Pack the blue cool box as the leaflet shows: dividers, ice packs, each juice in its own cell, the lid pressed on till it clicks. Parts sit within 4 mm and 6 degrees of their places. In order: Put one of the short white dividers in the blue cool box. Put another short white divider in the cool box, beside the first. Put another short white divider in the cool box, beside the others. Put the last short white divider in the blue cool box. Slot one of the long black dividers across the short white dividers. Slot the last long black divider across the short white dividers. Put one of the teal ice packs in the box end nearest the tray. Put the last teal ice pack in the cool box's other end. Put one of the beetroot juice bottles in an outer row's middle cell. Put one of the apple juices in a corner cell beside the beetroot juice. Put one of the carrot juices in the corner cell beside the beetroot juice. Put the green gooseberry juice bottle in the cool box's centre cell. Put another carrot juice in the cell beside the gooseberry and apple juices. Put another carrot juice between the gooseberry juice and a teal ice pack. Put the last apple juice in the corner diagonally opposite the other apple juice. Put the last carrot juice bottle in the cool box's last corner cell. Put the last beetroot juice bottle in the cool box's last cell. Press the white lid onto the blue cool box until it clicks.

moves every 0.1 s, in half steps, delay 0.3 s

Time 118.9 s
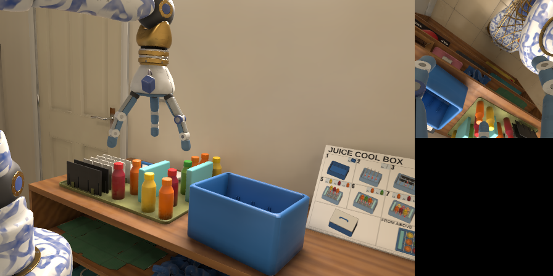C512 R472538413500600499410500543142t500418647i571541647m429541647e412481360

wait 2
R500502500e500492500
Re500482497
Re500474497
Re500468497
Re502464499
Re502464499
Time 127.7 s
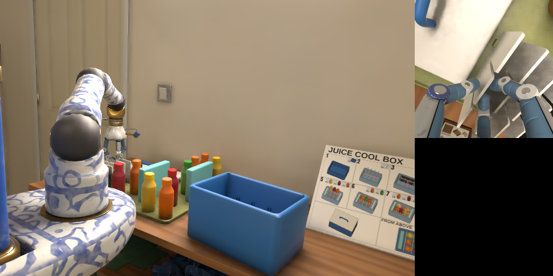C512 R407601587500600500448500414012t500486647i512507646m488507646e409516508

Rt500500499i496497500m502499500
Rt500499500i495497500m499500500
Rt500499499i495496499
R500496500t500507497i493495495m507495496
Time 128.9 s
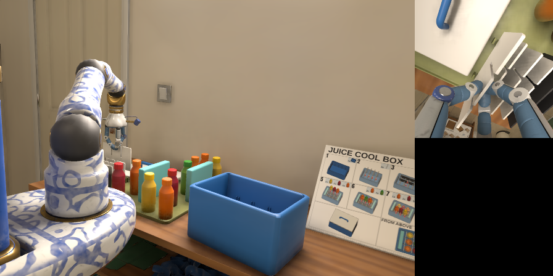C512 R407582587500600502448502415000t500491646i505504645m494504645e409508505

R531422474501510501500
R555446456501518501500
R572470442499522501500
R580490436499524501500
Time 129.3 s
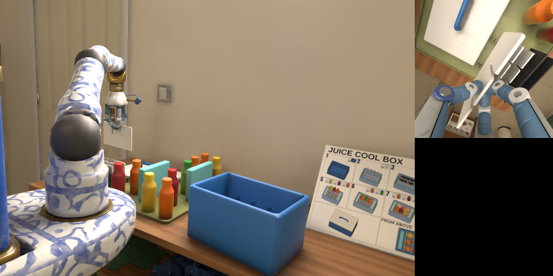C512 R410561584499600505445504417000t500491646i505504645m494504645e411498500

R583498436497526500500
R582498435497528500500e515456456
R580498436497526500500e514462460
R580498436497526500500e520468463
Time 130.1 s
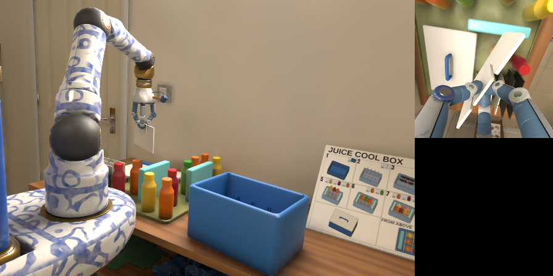C512 R445557556499600504417502444000t500491646i505504645m494504645e420475478

R583498436497526500500e521484473
R580498436497526500500
R580498436497526500500
R582498435497526500500
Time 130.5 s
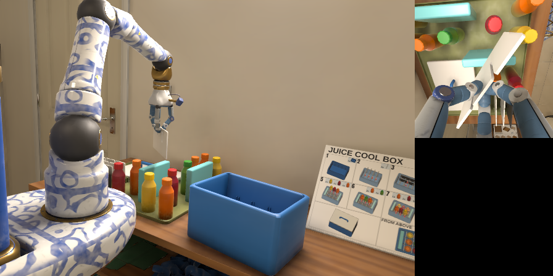C512 R463557542499600504408501462000t500491646i505504645m494504645e425470472

R582500435499526499500
R580498436499526499500
R580498436497528500500e518500499
R582498437497526500500e520504503
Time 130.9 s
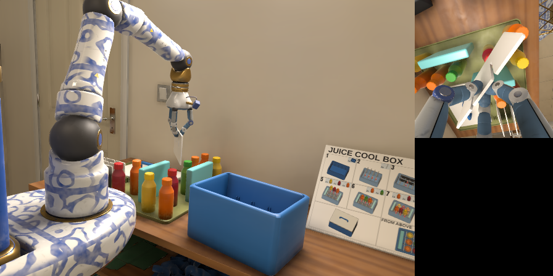C512 R481557527499600503402500481000t500491646i505504645m494504645e431467467

R582500437499526499500e525504503
R582498435499526499500e528506506
R582498435497526500500
R580500436497526500500
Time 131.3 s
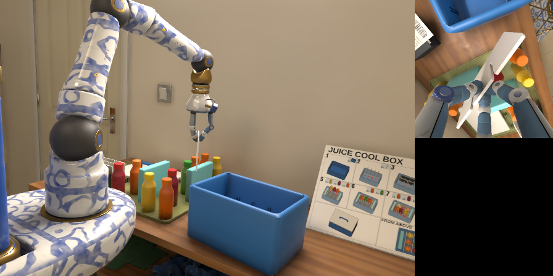C512 R499557513500600502400500502000t500491646i505504645m494504645e437468466

R580500436499526499500
R576498438499526499500
R563498450499520499500
R547500464499514499500e524512510
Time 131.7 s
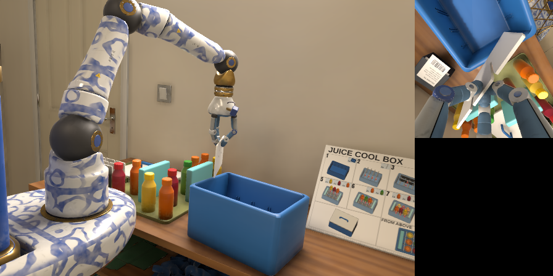C512 R517557498499600501403499522000t500491646i505504645m494504645e445470468

R523498480500508497500e510508507
R506498494e500502503
hold
hold
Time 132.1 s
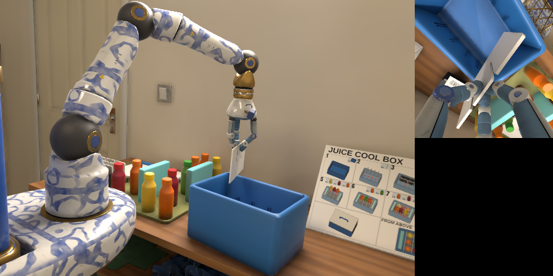C512 R527557489500600500406500534000t500491646i505504645m494504645e451473470

hold
B500497500
B500495500
B499496500
hold
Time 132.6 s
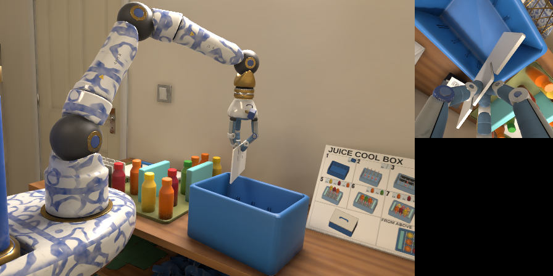C512 R527557489500600500406500534000t500491646i505504645m494504645e451473470

hold
hold
hold
hold
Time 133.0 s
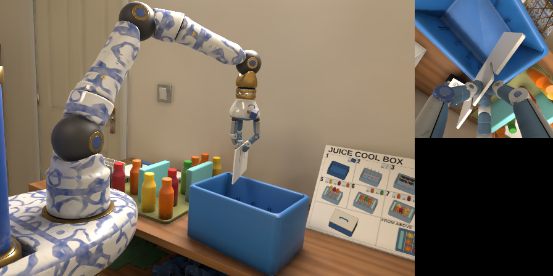C512 R528556488500600500406500534000t500491646i505504645m494504645e452473469

hold
R497500497
R483502483
R469506466503500503500
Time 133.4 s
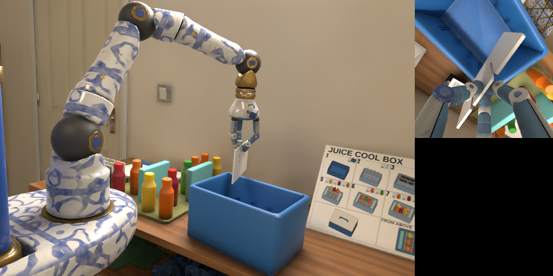C512 R528557488500600500406500534000t500491646i505504645m494504645e452473469

R467514462506500506500
R477524466509502508500
R493530479511510514500
R506530489513518521500
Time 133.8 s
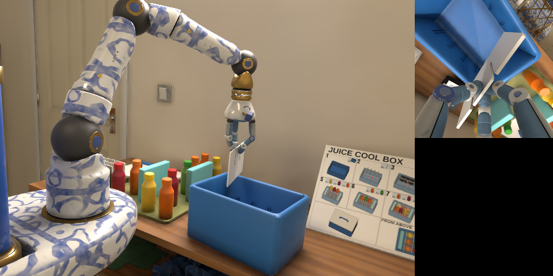C512 R523558483499600503406498534000t500491646i505504645m494504645e449469464

R510530493513522524500
R510528493513524524500
R510528493513522524500
R510532493514520525500e558536513
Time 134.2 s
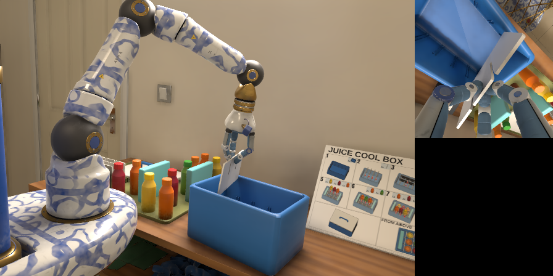C512 R523565480486598513412481544000t500491646i505504645m494504645e457472464

R510538493513516524500
R511540491511512520500
R508538491510508518500
R507534493509504514500
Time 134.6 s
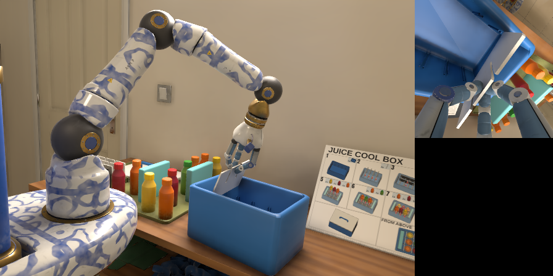C512 R524572479470592526425461554000t500491646i505504645m494504645e469480467

R504520496506502508500
hold
hold
hold
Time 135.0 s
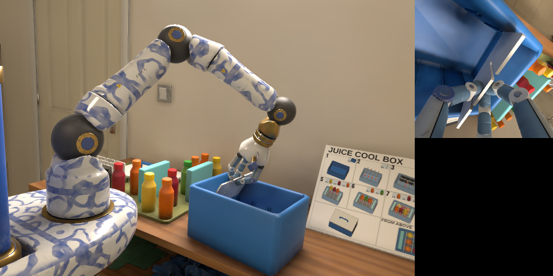C512 R526579477462586532432450554000t500491646i505504645m494504645e478486466

R499504501
R499510501
R500510500500502500500
R501506499
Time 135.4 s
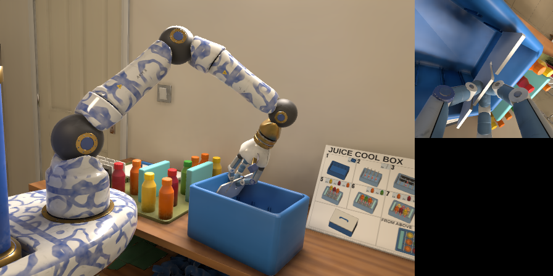C512 R525580477462586533432450554000t500491646i505504645m494504645e478486466

R503504497
R504502496500500497500
R500498500494500492500
R493494507487500484500
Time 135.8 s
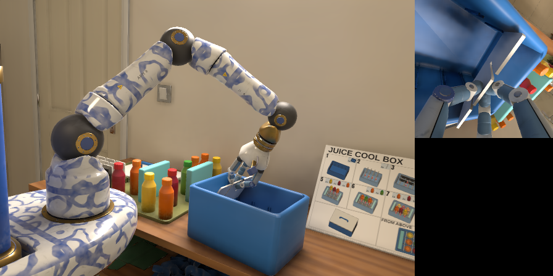C512 R526581477462586533433450554000t500491646i504504645m494504645e479487466

R483492514483500477500
R477492517477500472500e424464526
R473492521476500470500
R472496523476500470500
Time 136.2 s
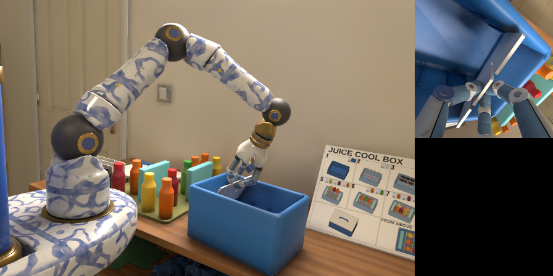C512 R524581478472592526428462558000t500491646i504504645m495505645e472482468

R472500523476500470500
R475500523476500473500
R485498516486500483500
R494500506494500494500
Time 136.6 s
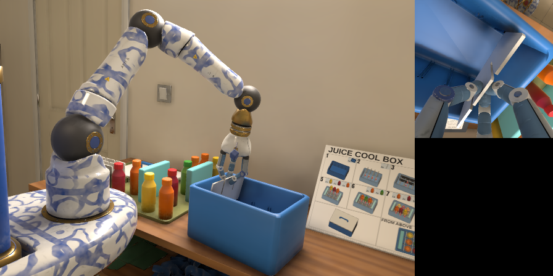C512 R519581483493599508422490562000t500491646i504504645m495504645e454476472

hold
hold
R500520500
R500542500499500499500
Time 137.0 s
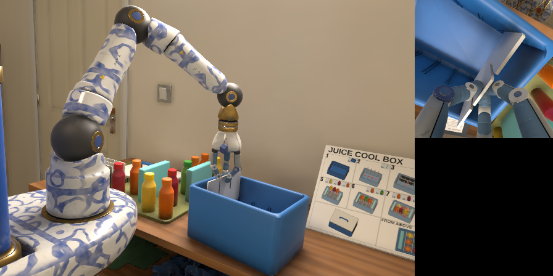C512 R517581484501600502422500563000t500491646i504504645m495504645e448475474

R500556500e514524525
R500558500e518526527
R500548500
R500536500499500499500
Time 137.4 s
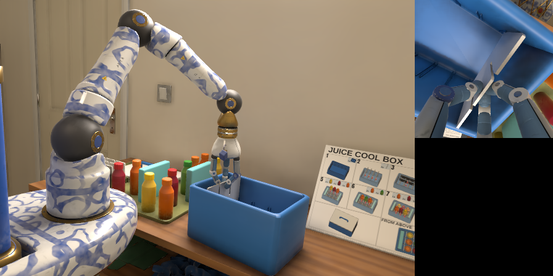C512 R517589484501600501422500563000t500491646i504504645m495504645e450478478

R500524500
R500516500t500519488i477486481m522486482
Rt500507497i492495495m508495495
Rt500499500i501500500m500501500
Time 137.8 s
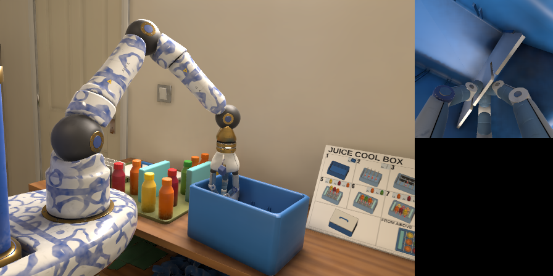C512 R517597485502600500422501563000t500491646i504504645m495504645e454482481

Rt500499500i501500500m499500500
Rt500499499i501500499m499500499
Rt500498499i501500499m498500499
Rt500494500i506503500m495502500
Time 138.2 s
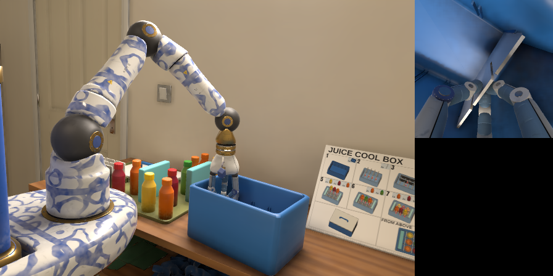C512 R517598485502600500422501563004t500488646i506506646m493506645e454482481

Rt500492500i510504500m493503501
Rt500495501i510504501m493503502
Ri505502501
hold
hold
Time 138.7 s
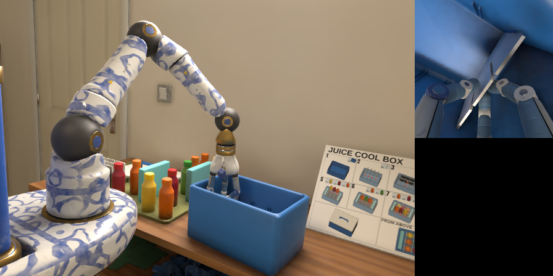C512 R517598484502600500422501563017t500481646i513509645m487508645e454482481

Rm499500500
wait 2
R499476501
R497450500
R499426499e469470475
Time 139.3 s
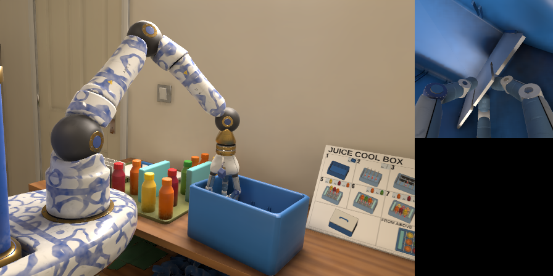C512 R517598484502600500422501563022t500481647i516510646m484510647e454482481

R497414503500498500500e463468472
R472428523500488500500e455468472
R445452544499478501500e450472476
R425478558499470501500e450480482
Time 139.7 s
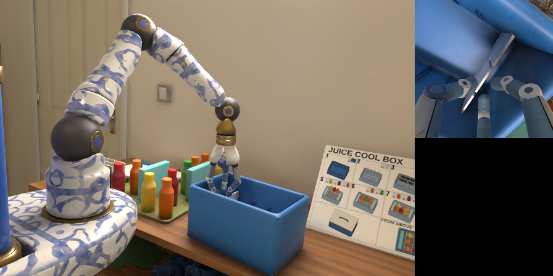C512 R517586485502600500422502562022t500481647i516510646m484510647e448476476

R417494567499466501500e453486487
R415498568499464501500e456490490
R414498567499464501500e460492492
R413500568500464503500e466496494
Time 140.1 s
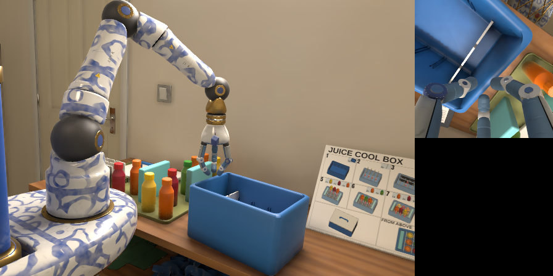C512 R504577495502600500412502547022t500481647i516510646m484509647e436471471

R414500570500464503500e469498497
R414500570501464501500e470500502
R414498567501466501500e470502504
R415498565499466501500e472506509
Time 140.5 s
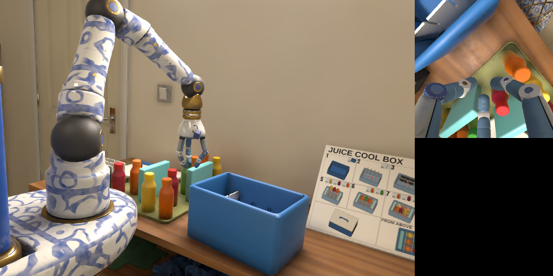C512 R485577510502600500402502521022t500481647i516510646m484509647e428470470

R415500568499464501500e473510513
R415500568501464501500e473512516
R414498567501464501500e473514518
R414498567501464501500e473518521
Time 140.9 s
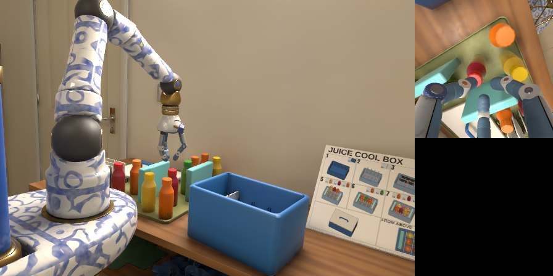C512 R466576526502600500400502494022t500481647i516510646m484509647e421471472

R414500567501464501500e475522526
R415500568501466501500e476524527
R415498568501466501500e476528530
R415498568501464501500e476532533
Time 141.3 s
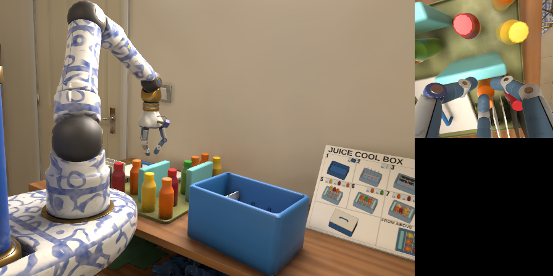C512 R447576541501600500406501466022t500481647i516510646m484509647e415475477

R414498567501464501500
R414500567501464501500
R415500568501464501500
R417500567501466501500
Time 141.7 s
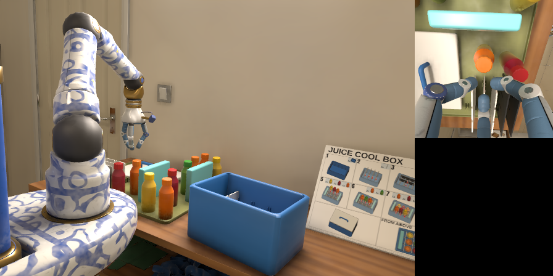C512 R428576556501600500419501442022t500481647i516510646m484509647e409483484

R420500564501466501500e480560542
R434498553501472501500e485556538
R452500540501480501500e492544528
R476500521501490501500
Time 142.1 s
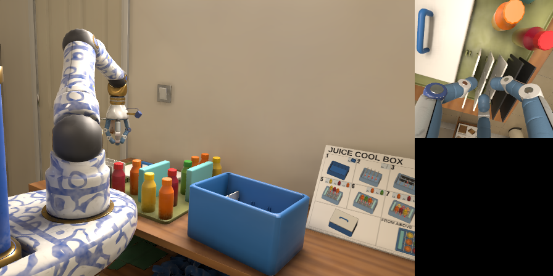C512 R409576571501600499437500422022t500481647i516510646m484509647e405495494

hold
hold
R503498500501500501500
hold
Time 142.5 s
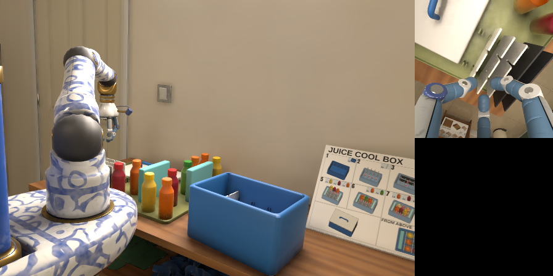C512 R400576579501600499448500415022t500481647i516510646m484509647e404501498

R500504500
R503524500
R507548501
R510564501
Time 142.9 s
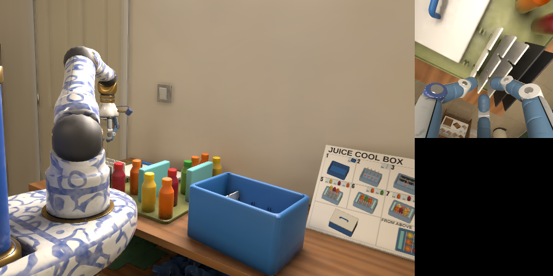C512 R400576579500600500448500415022t500481647i516510646m484509647e404501498

R510572501
R506562503
R504552501t500502500i499499500m501499500
R503542500t500504499i496497498m505497498
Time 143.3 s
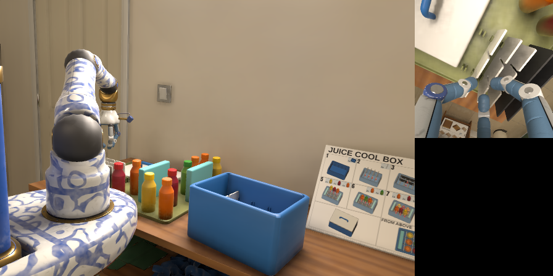C512 R402588579500600500448500415022t500481647i516510646m484509647e404505501

R501536499t500502500i499499500m502499500
R500520500t500504500i497498500m504498500
R501506501t500504501
Rt500504500i497498500m504498500
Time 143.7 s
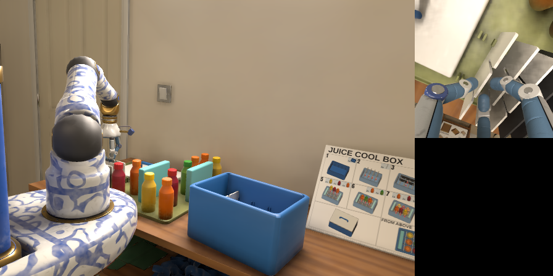C512 R403599579500600500448500415017t500483646i514508646m486508646e404509503

R501500501t500505500i497498500m504498500
Rt500505500i497498501
Rt500500499i496498500m504497500
Rt500499500i501500500m504497500
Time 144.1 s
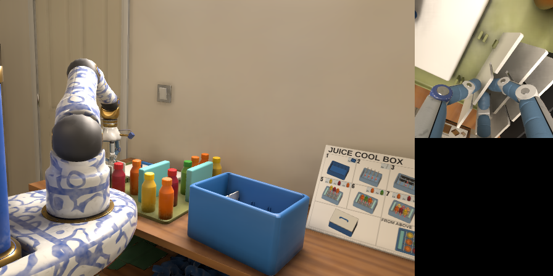C512 R403601579500600500448500415010t500487647i512507646m489507646e404510503

Rt500499499m505496499
R500496500t500505498i494496497m506496496
R500476500t500516492i480489488m518489487e494492494
R500452500t500525485i471483477m527483476e496482490
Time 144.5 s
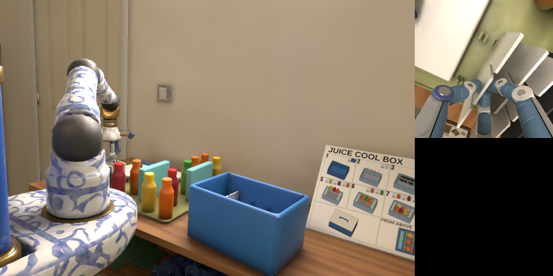C512 R403601579500600500448500415007t500487647i510506647m492505647e404510503

R499432499t500526482i471483474m529482472e501474487
R500414500i471483474e506470486
R501402499t500525483e508470486
R501394499
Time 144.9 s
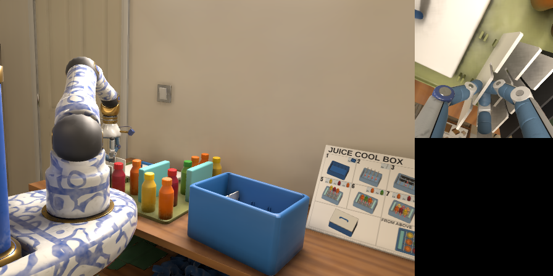C512 R403594579500600500448500415000t500490646i506504645m496504645e404506501

R503392497
R511398491499502501500
R537426472499510501500
R563456450499518499500
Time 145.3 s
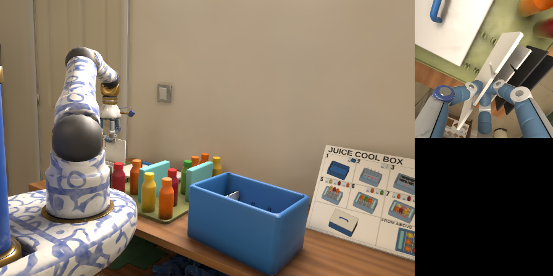C512 R403571579500600501448501415000t500491646i506504645m496504645e406499498

R579478437499522499500e513434445
R585492435500524500500e514440446
R586498433500526500500
R586500433499526499500
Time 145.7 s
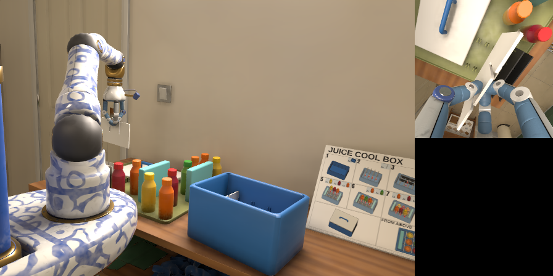C512 R413557572500600501440500420000t500491646i506504645m496504645e410486488

R586500433497524500500
R586500433497524500500
R586498433499524499500e521472462
R586498433499524499500e518476465
